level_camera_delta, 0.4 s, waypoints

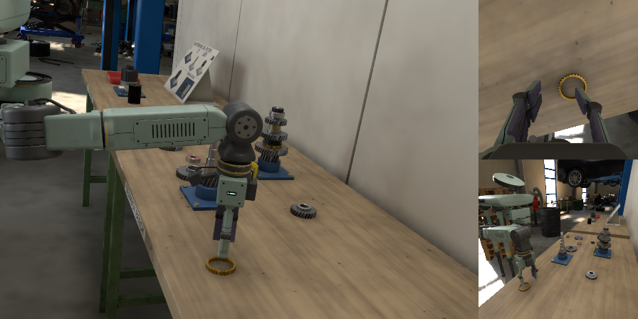R 32 453 873, 0 100 0, 0 0 -100, 61. Base. Camera 496, 4 30 95, 99 -14 0

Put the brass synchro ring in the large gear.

R499490470500505500519 B500500500
